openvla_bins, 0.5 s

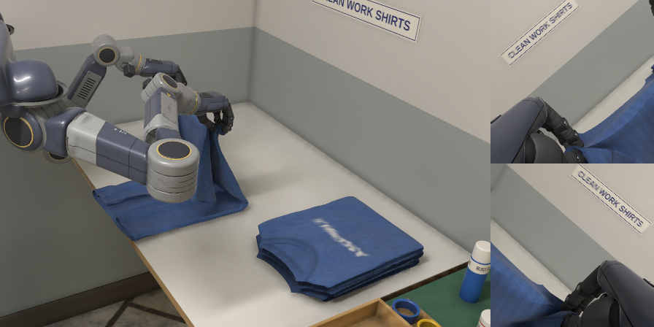R -70 -95 1497, 24 67 70, 67 -64 38, 0, tips 15 38 124, 21 53 126, 5 51 127, -12 47 122, -28 49 109. L -188 -186 1646, 33 75 57, -87 47 -10, 0, tips 16 -38 124, 20 -52 126, 7 -52 126, -13 -47 122, -28 -49 109. Base. Camera 1692, 7 -88 -47

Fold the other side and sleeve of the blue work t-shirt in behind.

128 128 128 128 128 128 0 128 128 128 128 128 128 128 128 128 128 128 128 128 128 128 128 128 128 128 128 128 0 128 128 128 128 128 128 128 128 128 128 128 128 128 128 128 91 127 128
